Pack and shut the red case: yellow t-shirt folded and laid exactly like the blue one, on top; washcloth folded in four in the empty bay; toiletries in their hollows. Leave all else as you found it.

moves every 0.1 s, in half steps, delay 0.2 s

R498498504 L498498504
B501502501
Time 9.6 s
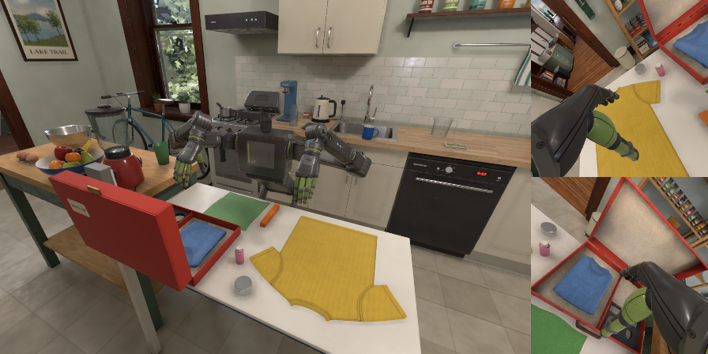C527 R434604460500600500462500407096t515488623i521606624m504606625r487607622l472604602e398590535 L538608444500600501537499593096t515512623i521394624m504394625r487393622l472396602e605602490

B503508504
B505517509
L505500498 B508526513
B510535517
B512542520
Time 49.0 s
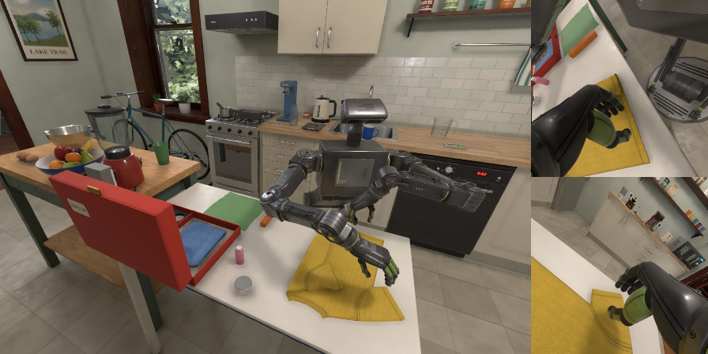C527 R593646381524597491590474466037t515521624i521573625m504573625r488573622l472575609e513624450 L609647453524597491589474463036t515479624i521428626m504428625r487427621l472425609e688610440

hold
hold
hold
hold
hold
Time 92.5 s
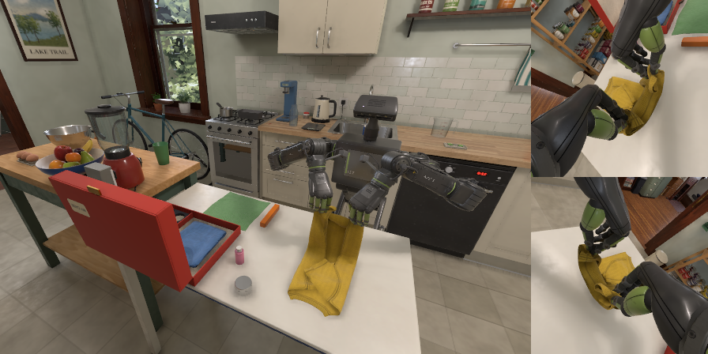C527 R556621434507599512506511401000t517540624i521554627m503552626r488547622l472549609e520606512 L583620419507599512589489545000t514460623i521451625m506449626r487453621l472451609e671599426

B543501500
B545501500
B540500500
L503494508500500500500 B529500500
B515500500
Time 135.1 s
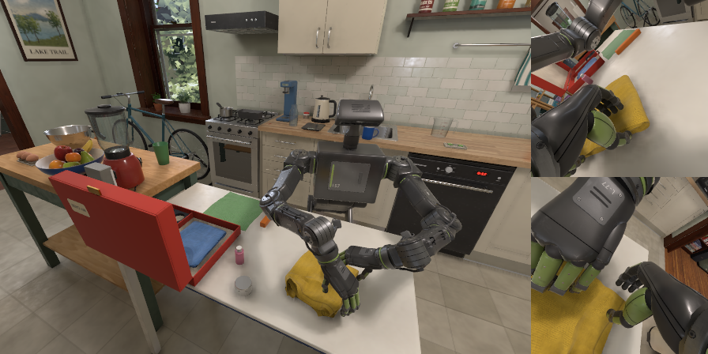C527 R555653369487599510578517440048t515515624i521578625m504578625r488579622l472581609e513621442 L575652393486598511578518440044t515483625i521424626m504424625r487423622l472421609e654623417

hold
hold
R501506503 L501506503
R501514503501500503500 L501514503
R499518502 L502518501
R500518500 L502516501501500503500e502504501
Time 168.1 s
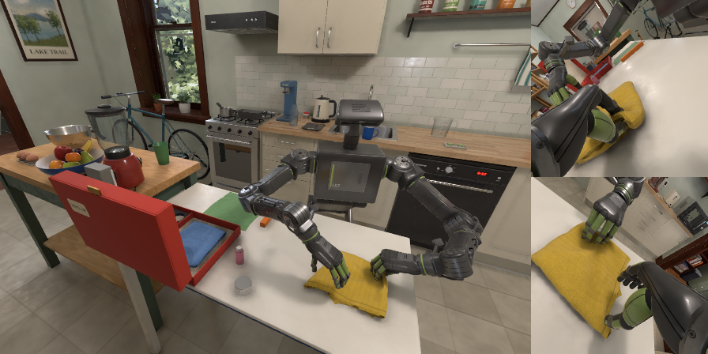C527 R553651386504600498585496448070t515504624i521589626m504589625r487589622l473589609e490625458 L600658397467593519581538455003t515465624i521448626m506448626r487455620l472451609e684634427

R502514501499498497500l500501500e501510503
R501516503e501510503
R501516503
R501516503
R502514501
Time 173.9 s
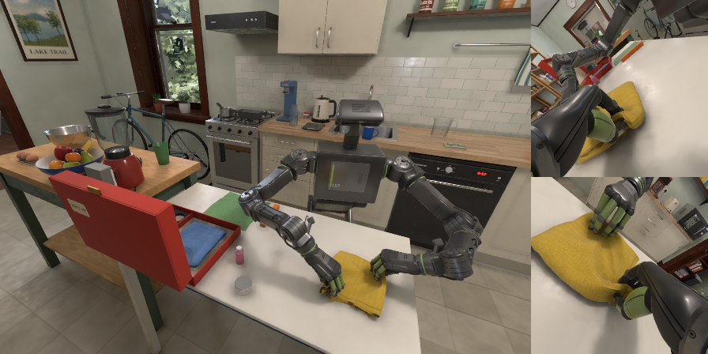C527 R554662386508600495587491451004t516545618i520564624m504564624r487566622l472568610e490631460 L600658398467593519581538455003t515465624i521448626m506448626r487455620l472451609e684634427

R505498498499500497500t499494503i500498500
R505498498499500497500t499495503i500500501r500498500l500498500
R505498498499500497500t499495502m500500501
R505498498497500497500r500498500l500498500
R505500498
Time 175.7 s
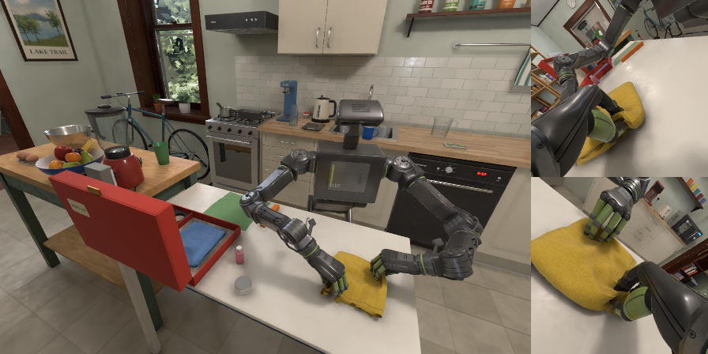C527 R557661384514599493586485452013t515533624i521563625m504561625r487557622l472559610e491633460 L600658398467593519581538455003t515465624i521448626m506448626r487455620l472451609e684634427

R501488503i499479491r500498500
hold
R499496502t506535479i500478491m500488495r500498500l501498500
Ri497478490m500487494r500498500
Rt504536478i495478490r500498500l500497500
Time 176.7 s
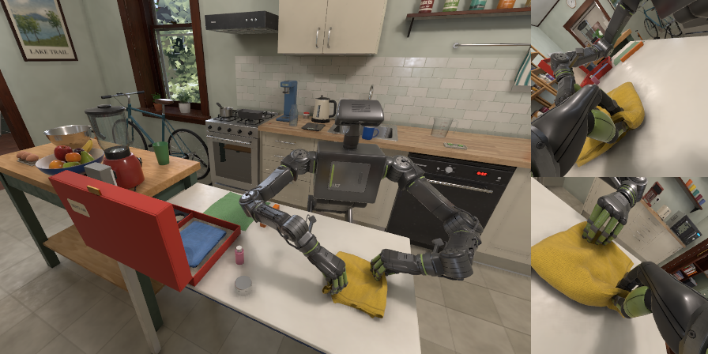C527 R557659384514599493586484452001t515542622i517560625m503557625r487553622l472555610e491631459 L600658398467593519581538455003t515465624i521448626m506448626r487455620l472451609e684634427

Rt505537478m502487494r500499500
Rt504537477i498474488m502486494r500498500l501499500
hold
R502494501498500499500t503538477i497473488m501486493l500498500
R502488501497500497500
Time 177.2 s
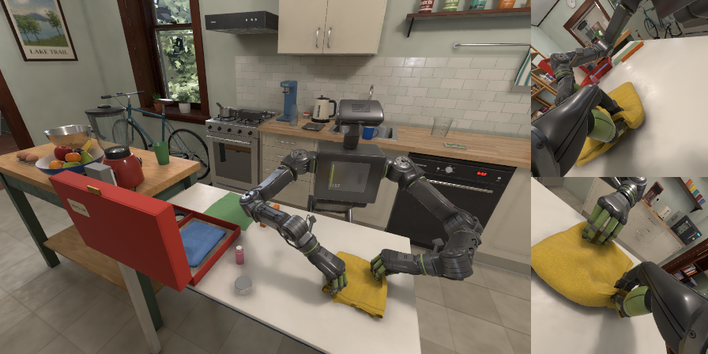C527 R557659384514599493586484452001t519542623i522560626m504556626r487552622l472554610e491631459 L600658397467593519581538455003t515465624i521448626m506448626r487455620l472451609e684634427

R501482503t503538476
R501482503497500497500t503538476i498472487m502486493r500499500
R502482501497500497500
R502484501498500495500
R503482499498500495500
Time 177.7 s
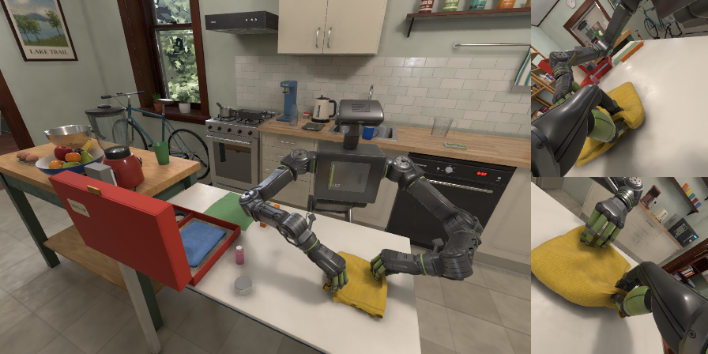C527 R558656384516598491586481452001t518542623i521560626m503556626r487550622l472552610e491631460 L600658398467593519581538455003t515465624i521448626m506448626r487455620l472451609e684634427

R505482498498500495500
R507482499498500495500
R507482499497500497500
R507482499495500496500m500485492
R507482499496500494500
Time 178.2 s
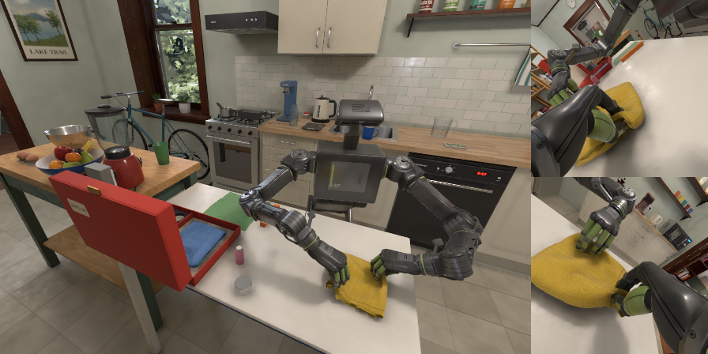C527 R559652383520597489585477452001t518542623i521560626m505556626r487549622l472552610e491631459 L600658398467593519581538455003t515465624i521448626m506448626r487455620l472451609e684634427

R504488500
hold
hold
hold
hold
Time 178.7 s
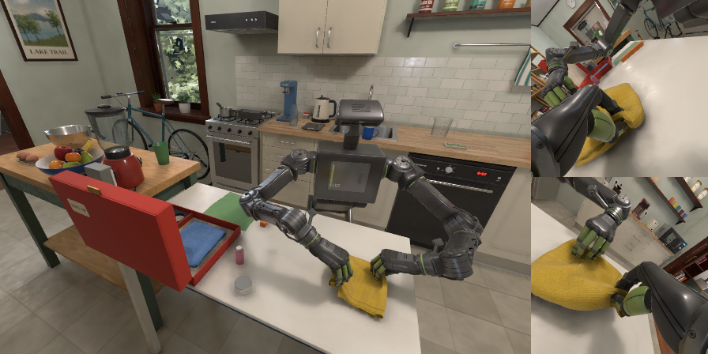C527 R561649382524596487584473453001t519542623i521560626m506556626r487549622l472552610e491631459 L600658398467593519581538455003t515465624i521448626m506448626r487455620l472451609e684634427

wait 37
R497502503
R493508506
R490510507
R490510507
R493508506
R493508506
R492510508e492500509
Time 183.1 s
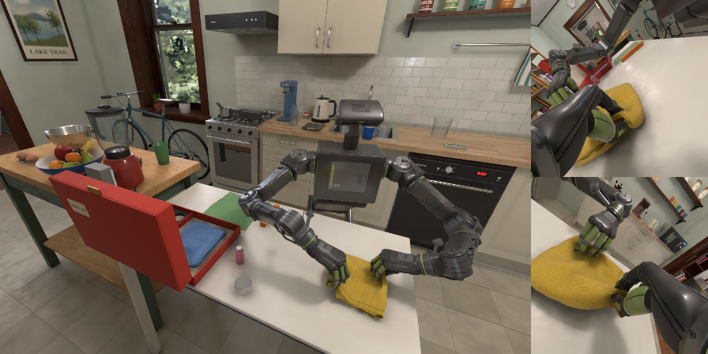C527 R559651383524596487584473453001t519542623i521560626m506556626r487549622l472552610e490632461 L600658398467593519581538455003t515465624i521448626m506448626r487455620l472451609e684634427

R490510507
R490510507
R493512506501500503500
R493512506
R493512506501500503500
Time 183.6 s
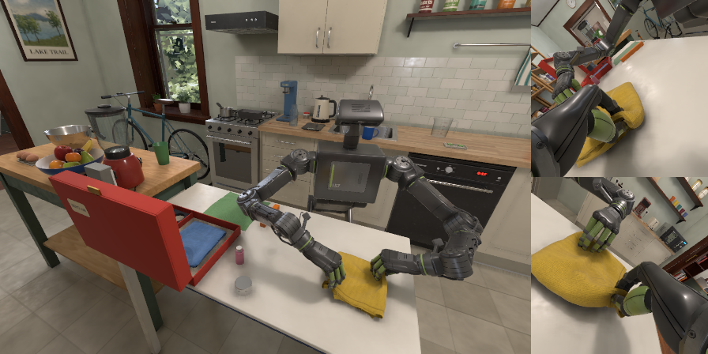C527 R556654385524596487584473453001t519542623i521560626m506556626r487549622l472552610e488633463 L600658398467593519581538455003t515465624i521448626m506448626r487455620l472451609e684634427

R492512508501500503500
R492512508501500503500
hold
R497500501
hold
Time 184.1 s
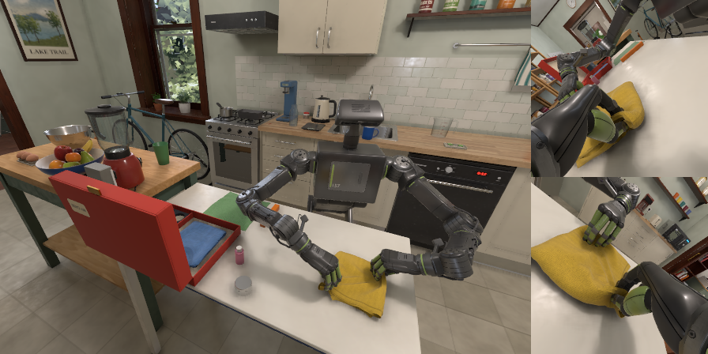C527 R554658386521597488585475453001t519542623i521560626m506556626r487549622l472552610e487634465 L600658398467593519581538455003t515465624i521448626m506448626r487455620l472451609e684634427

hold
hold
Rt503538477m499486493
Rt500525487i499482492m499493496r500506501l499506501
Rt498499498i500500498m499507499r500515501l498515501
Rt497479501i500512499m499517499r500519500l499520500
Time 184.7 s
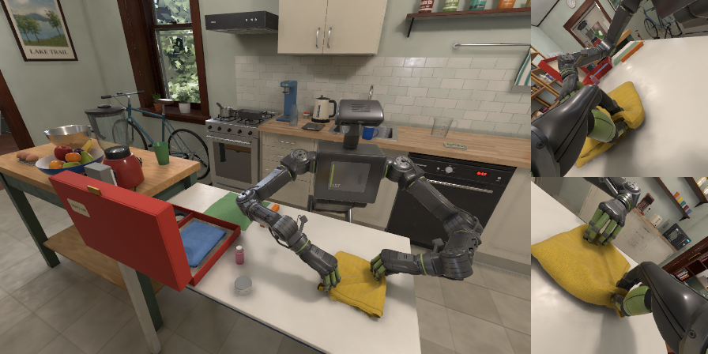C527 R554658386521597488585475453001t519543623i521560626m505556626r487550622l472552610e487634465 L600658398467593519581538455003t515465624i521448626m506448626r487455620l472451609e684634427

Rt496475501i501514499m499516499r500520500l501514499
Rt497477502i500513500m500513500r500512499l501508499
Rt499491501i500505500m500505500l502506499
Rt500499500m500501500
Ri500499500
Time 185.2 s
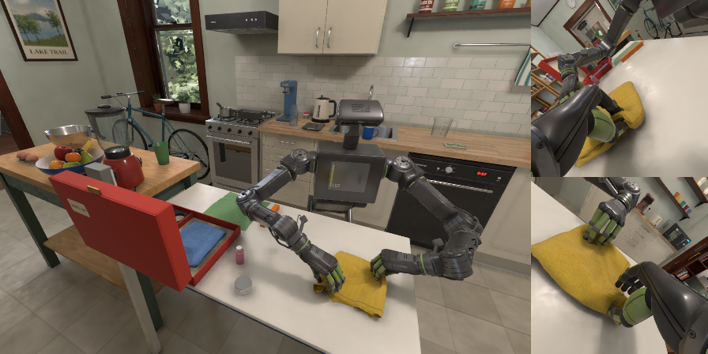C527 R554658386521597488585475453042t515518624i521575625m504575625r487574622l472573610e487634465 L600658398467593519581538455003t515465624i521448626m506448626r487455620l472451609e684634427

R501496503l500501500
hold
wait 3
R499496502
R499490502
R498484504
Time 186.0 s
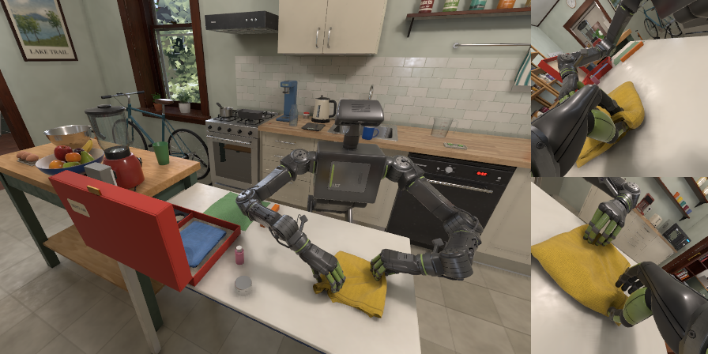C527 R554658386521597488585475453040t515519624i521574625m504575625r487575622l473577609e487634465 L600658398467593519581538455003t515465624i521448626m506448626r487455620l472451609e684634427

R498482505
R496482505
R497482503
R497482503
R496480505
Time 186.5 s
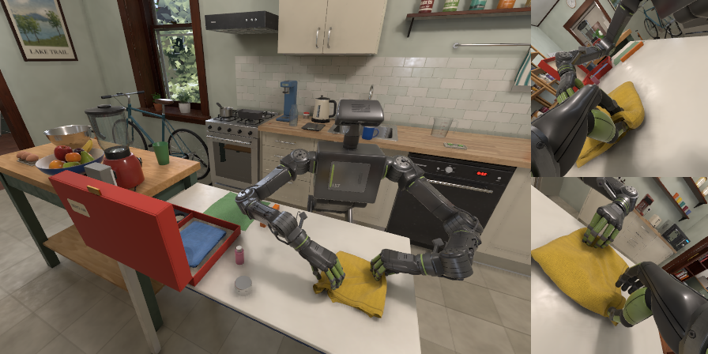C527 R553655387521597488585475453040t515519624i521574625m504575625r487575622l473577609e486632465 L600658398467593519581538455003t515465624i521448626m506448626r487455620l472451609e684634427

R498480505502500501500
R498480504502500505500
R499480502505500509500
R499478502506500511500
R501480503506500511500
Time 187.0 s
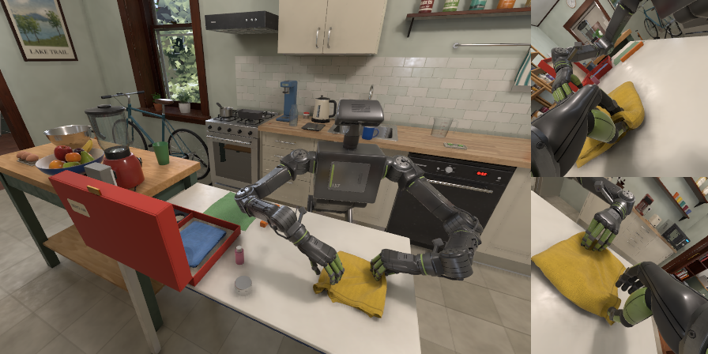C527 R552650387520597489585477452040t515519624i521574625m504575625r487575622l473577609e486630464 L600658398467593519581538455003t515465624i521448626m506448626r487455620l472451609e684634427

R501478503506500511500
R499480502506500511500
R499486502
hold
hold
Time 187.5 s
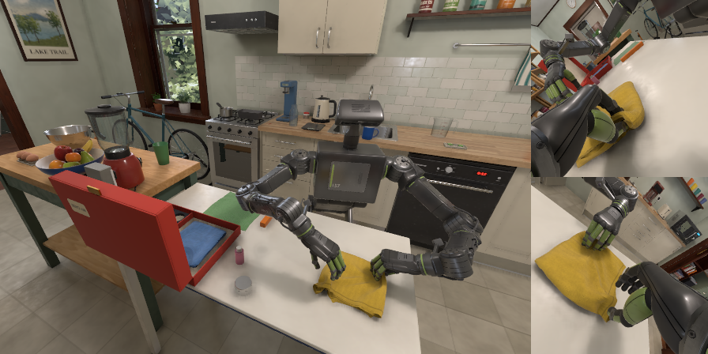C527 R551645387510599494587489451040t515519624i521574625m504575625r487575622l473577609e488624460 L600658398467593519581538455003t515465624i521448626m506448626r487455620l472451609e684634427

hold
R498506505t500509500i500496500m500496500r500495500l500495500
R494516508499500497500
R491518511t500503500i500496500m500496500r500495500l500495500
R489518510t500502500i500496500m500496500r500495500l500495500
R490516509498500499500t500502500i500496500m500496500
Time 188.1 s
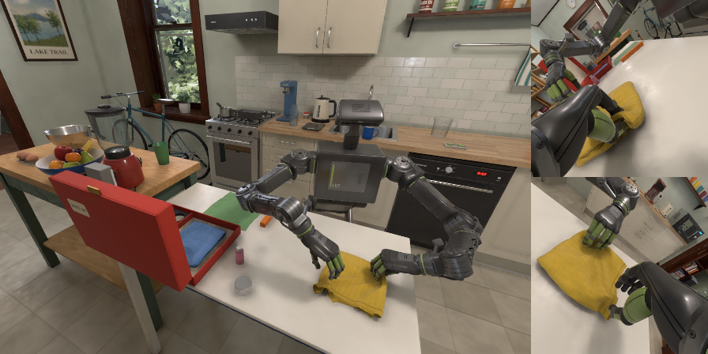C527 R551646388510599495587489451031t515525624i521571625m504572625r487571622l472573609e487625461 L600658398467593519581538455003t515465624i521448626m506448626r487455620l472451609e684634427

R492518509499500497500i500496500m500496500
R491518511499500497500t501509498i500496499
R492518509t500501500i500499500
R495514507498500499500t501509498i500495499m500498499
R498514504t500496501i500502501m500501500
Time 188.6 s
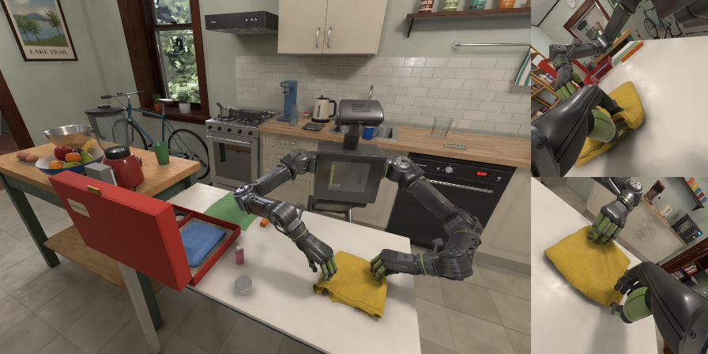C527 R548652390511599494586487451021t515530624i521565625m504566625r487566622l472568609e485628465 L600658397467593519581538455003t515465624i521448626m506448626r487455620l472451609e684634427

R499514502t500506499i500497500m500498500
R500514500t499494502i500502501m500500501e499500502
R500514500
R502514501
R501514503t500498500
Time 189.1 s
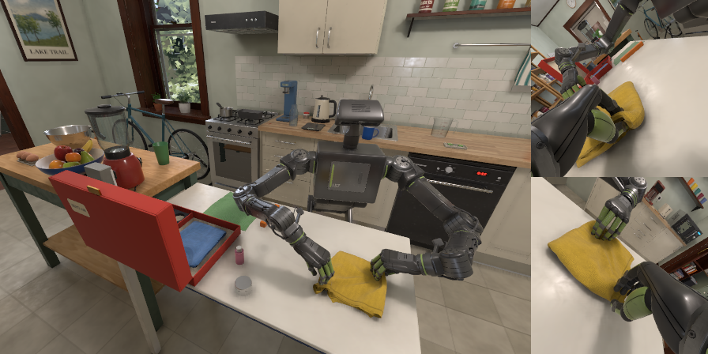C527 R547656391512599493586486452015t515534623i521563625m504565625r487566622l472568609e484630467 L600658398467593519581538455003t515465624i521448626m506448626r487455620l472451609e684634427

R501514503
R499510502
R500508500
R500506500
R502506501
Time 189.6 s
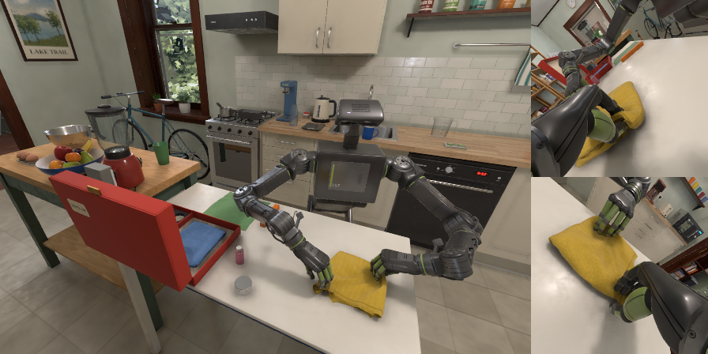C527 R547660391512599493586486452022t515528624i521565626m504565625r487566622l472568609e484631468 L600658398467593519581538455003t515465624i521448626m506448626r487455620l472451609e684634427

R501506503
R501506503
hold
hold
hold
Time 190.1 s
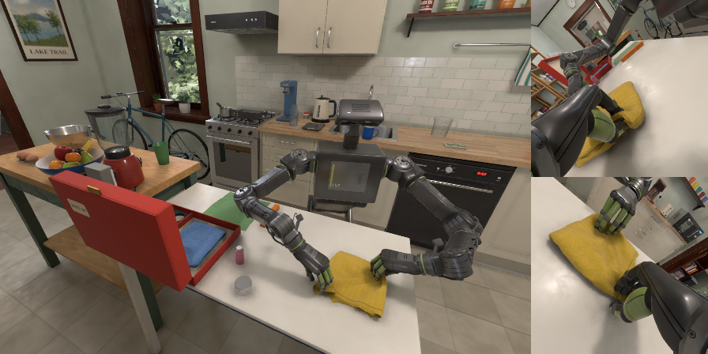C527 R547662391512599493586486452021t515529624i521565626m504565625r487566622l472568609e484632468 L600658398467593519581538455003t515465624i521448626m506448626r487455620l472451609e684634427

hold
Rt500504500i500494500m500495500r500495500l500495500
hold
R502502501t500505500i500494500m500495500r500495500l500495500
Rt500504500i500494500m500495500r500495500l500495500
Rt500504500i500494500m500495500r500495500l500495500
R501502503t500504500i500493499m500495500r500495500l500495500
Rt500504500i500492499m500495500r500495500l500495500
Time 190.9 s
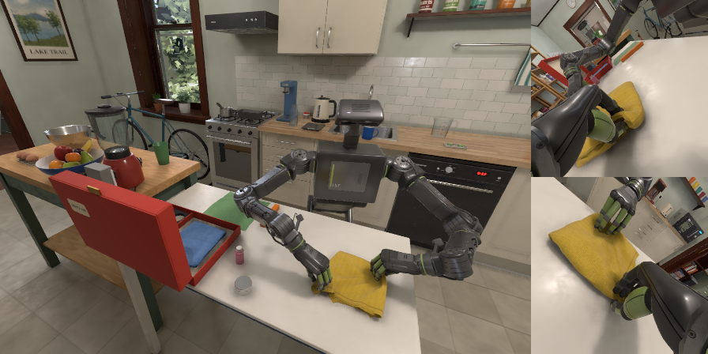C527 R547662391512599493586486452010t515533624i521558626m504559625r487560622l472562609e484632468 L600658398467593519581538455003t515465624i521448626m506448626r487455620l472451609e684634427

Rt500504500i500493499m500495500r500495500l500495500
Rt500505500i500494498m500495500r500494500l501494500
Rt500506500m500495500r500494500l501494500
Rt500507500m500495500
Rt501506499i500499500m500499500
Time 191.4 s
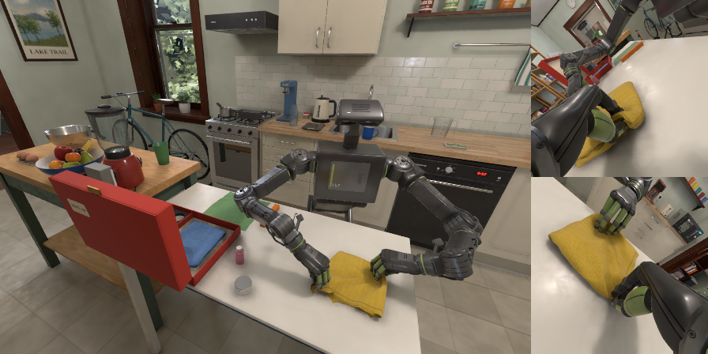C527 R547662391512599493586486452000t515537625i521551626m504552625r487552622l472553609e484632468 L600658398467593519581538455003t515465624i521448626m506448626r487455620l472451609e684634427

Rt503522492i499490497m501495497
Rt505538481i497480491m501489494
Rt507544471i496474486m501486492
Rt508539474m502488493
Rt508536476
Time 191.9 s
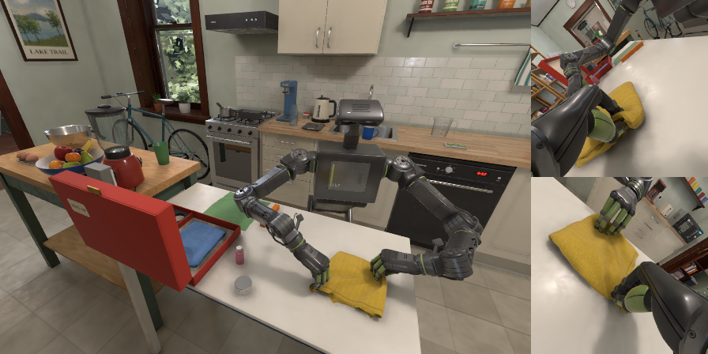C527 R547662391512599493586486452000t514547623i522549625m503548625r487547622l473549609e484632468 L600658398467593519581538455003t515465624i521448626m506448626r487455620l472451609e684634427

hold
hold
R502502501
hold
hold
hold
hold
R502502501
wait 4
R504494502
R504486502
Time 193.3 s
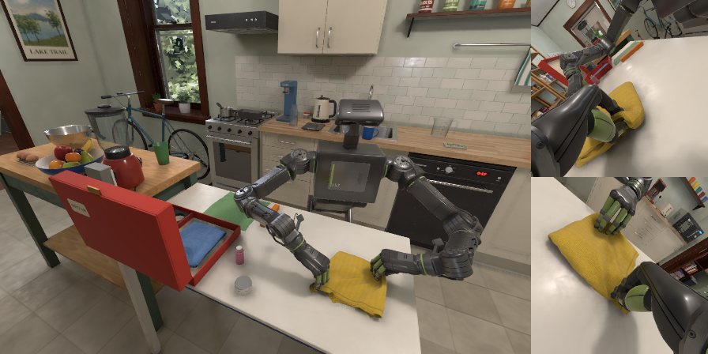C527 R548662391512599493586486452000t514551622i522547625m504547624r487547622l473549609e484632467 L600658398467593519581538455003t515465624i521448626m506448626r487455620l472451609e684634427

R504480502
R502476501
R502476501
R502478501
R504482500499500497500
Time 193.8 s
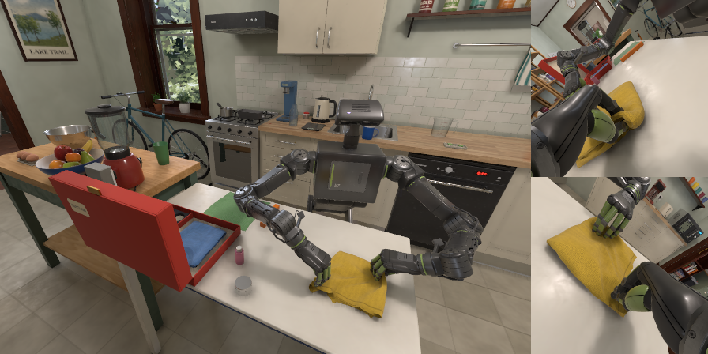C527 R548658390512599493586486452000t514551622i522548625m504547624r487547622l473549609e485631467 L600658398467593519581538455003t515465624i521448626m506448626r487455620l472451609e684634427

R507484499t501492503i499502501m500503501r500503500l500502500
R508484497497500497500i499503501l500504500
R508482497498500495500
R508484497498500495500t502503499i499494498m501500500
R508484497497500497500t502503498i499494498m500500499
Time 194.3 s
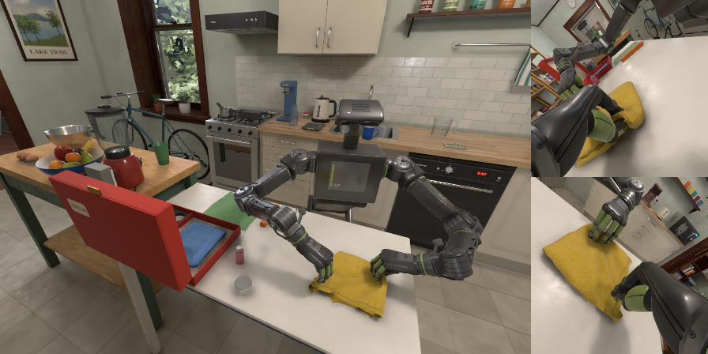C527 R549654390514599492586484452000t513549623i522552626m504548625r487550622l473552609e485630465 L600658397467593519581538455003t515465624i521448626m506448626r487455620l472451609e684634427

R510482498497500497500t501500499i500496499m500501500
R507484499497500497500t501498499i500497499m499501500
R504490500t500497500i500499500m499502501
Rt500495501i500501500
Rt500496501i500499500
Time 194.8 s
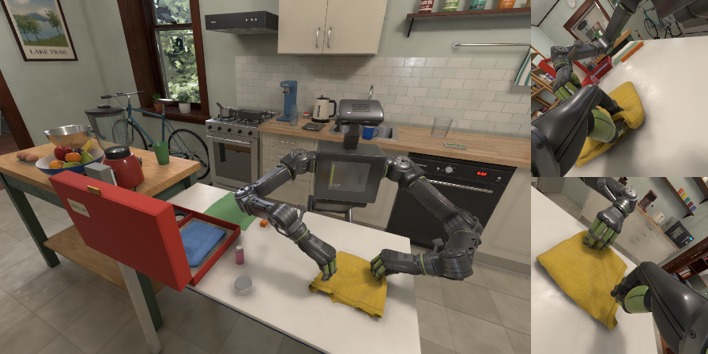C527 R552650388518598490585480452000t514548622i523551626m503548624r487550622l473553609e486629465 L600658398467593519581538455003t515465624i521448626m506448626r487455620l472451609e684634427

Rt500497500i501500500m499503502
Rt499497500
Rt499497500
R498500504t499496500i500502500m499504501r500502500l499501500
R496504505504500506500t499487502i501508502m499510502r500509501l499507501
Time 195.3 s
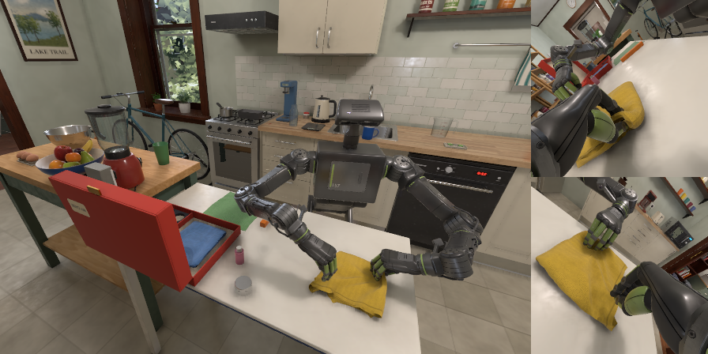C527 R552650388518598490585480452000t513547621i524551626m502549625r487550622l473553609e486629464 L600658398467593519581538455003t515465624i521448626m506448626r487455620l472451609e684634427

R495506507507500510500t500478502i501518502m500518501r500514500l499515500
R495508507506500511500t500477502i501520502m500519501r501515500l500518500
R495508507506500511500t501485501i500514499m501513499r501509499l501512499
R495508507506500511500t501494501i498506499r500508500l501507499
R495508507506500511500i497502498m501501499
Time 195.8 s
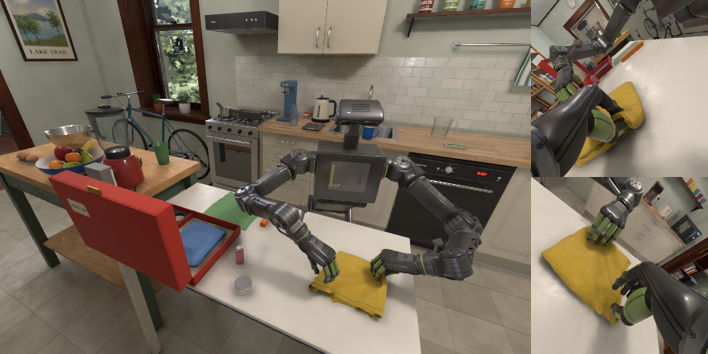C527 R550652390511599494586487451030t513524623i525569628m502569627r488566622l472570610e486628464 L600658397467593519581538455003t515465624i521448626m506448626r487455620l472451609e684634427

R495508507506500511500i498500499
R496508505505500509500t501501500i499500499
R498512504m501500500
R499514502
R499516502t501501501i499499500m501499500
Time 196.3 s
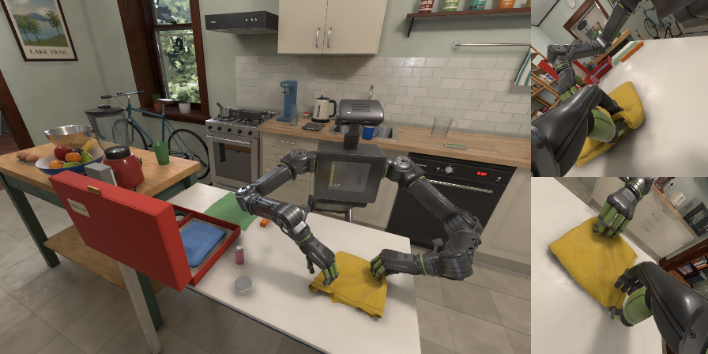C527 R548655391502600499587498451036t514521624i522572626m503572626r487571622l472574609e487626462 L600658397467593519581538455003t515465624i521448626m506448626r487455620l472451609e684634427

R499516502
R501516503m500499499
R501514503
R502510501
R502506501
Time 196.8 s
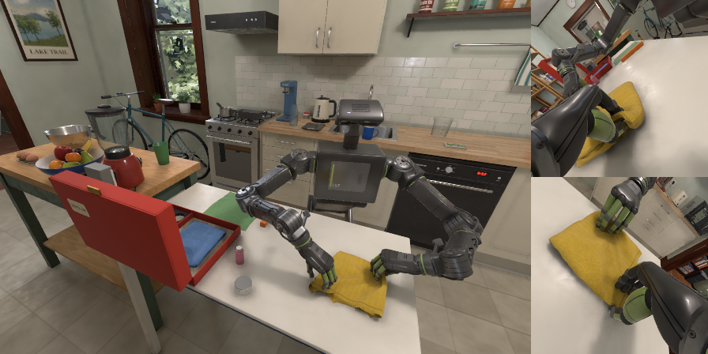C527 R548660391502600499587498451034t515522625i521571626m504571625r487571622l472574609e487629463 L600658398467593519581538455003t515465624i521448626m506448626r487455620l472451609e684634427

R502504501
R499506502
R499506502e497496501
R499504502
hold
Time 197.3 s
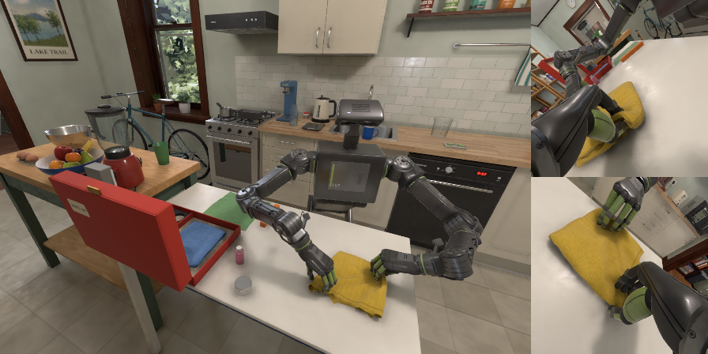C527 R548662391502600499587498451034t515522625i521571626m504571625r487571622l472574609e487630463 L600658398467593519581538455003t515465624i521448626m506448626r487455620l472451609e684634427

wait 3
R502502501t500506500i500494500m500496501r500494500l500494500
R504502500
R504502500t500506500i500494500m500495500r500494500
R504502500t500506500i500493500m500494500r500494500l500495500
R503502499t500505500i500494500m500494500r500494500
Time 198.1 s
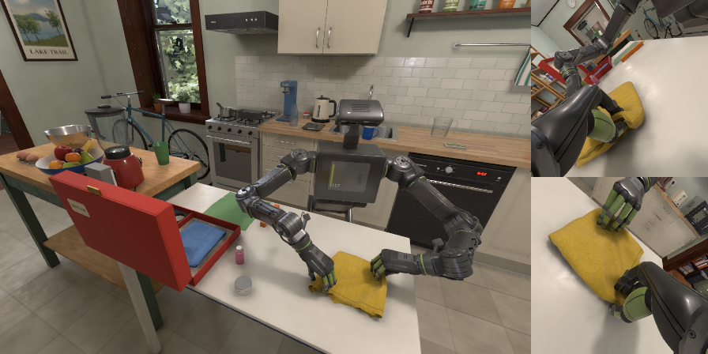C527 R549662391502600499587497451025t515527625i521567626m504567626r487566622l472569609e487629463 L600658398467593519581538455003t515465624i521448626m506448626r487455620l472451609e684634427

R503502499t500506500i500493500m500494500r500494500l500495500
R503502499t500506500i500493500m500494500r500494500l500496500
R504502500t500506500i500493500m500494500r500494500l500496500
Rt500506499i500492499m500494499r500494500l500496500
R502504501t500508499i500492498m500494499r500494499l500496500
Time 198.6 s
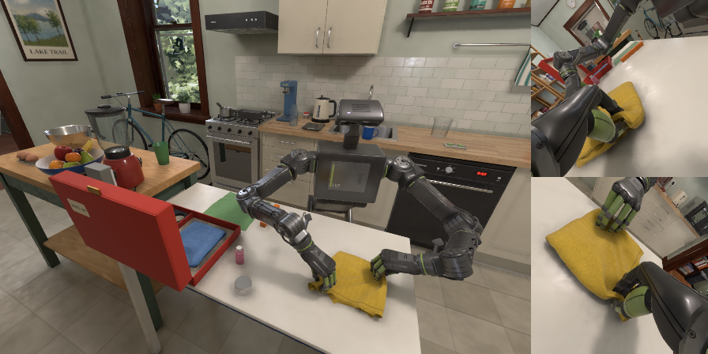C527 R550662390502600499587497451008t515535625i521558626m504558626r487557622l472562609e488629462 L600658398467593519581538455003t515465624i521448626m506448626r487455620l472451609e684634427

R504504500t500508499i500492498m500494499r500494499l500496500
R504502500t500503499i500497499m500494500r500495500l500495500
Rm500494499l501495500
Rt501508498i499497499m501497499l501494500
Rt502525492i499489496m501495497l500495500
